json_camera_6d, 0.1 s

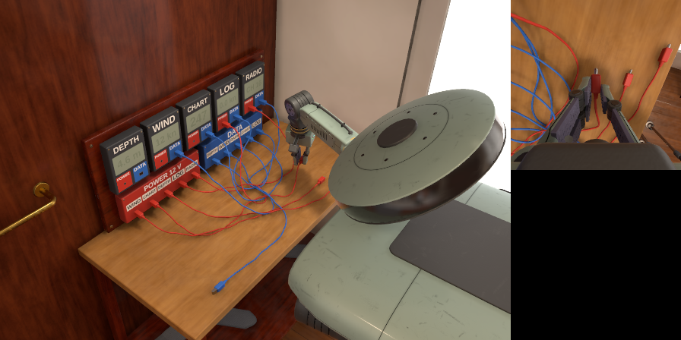R 154 -39 1607, 9 63 77, 92 23 -30, 14. Base. Camera 1832, 0 -80 -61
{"arm": {"position": [0.154, -0.039, 1.607], "rotation": [0.369, -0.741, 0.561, 0.925, 0.232, -0.302], "gripper": 0.014}, "base": [0.000, 0.000, 0.000]}

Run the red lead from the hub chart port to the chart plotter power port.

{"arm": {"position": [0.110, -0.048, 1.578], "rotation": [0.133, -0.775, 0.617, 0.990, 0.083, -0.110], "gripper": 0.000}, "base": [0.000, 0.000, 0.000]}
